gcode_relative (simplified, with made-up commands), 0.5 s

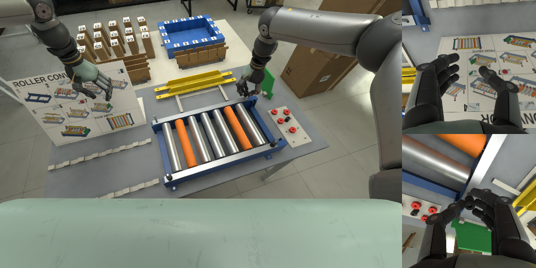R 666 -214 130, 5 2 -100, 67 74 5, 15, tips 0 -16 144, 23 12 146, 0 17 147, -23 13 146. L 568 401 214, 0 0 -100, -18 98 0, 38, tips 0 29 145, 23 -27 147, 0 -27 147, -23 -27 146. Base. Head 0 60. Camera 123 1 678, 50 0 -87, 0 -100 0

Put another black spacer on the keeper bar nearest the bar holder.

T1 G91 G1 X-0.3 Y-0.1 Z-11.6 A0.0 B0.0 C0.0 S0.6
T2 G91 G1 X0.0 Y0.0 Z0.0 A0.0 B0.0 C0.0 S38.5
